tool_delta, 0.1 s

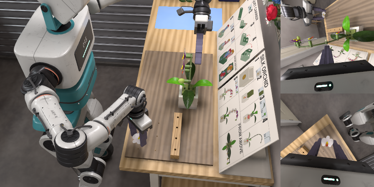R -68 1077 707, 0 100 0, -61 0 79, 51. L 176 878 921, -11 64 -76, 10 77 63, 0. Base. Camera 1149, -4 75 66, 100 6 0

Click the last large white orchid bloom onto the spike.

R496498498502498496499 L500500500 B500500500
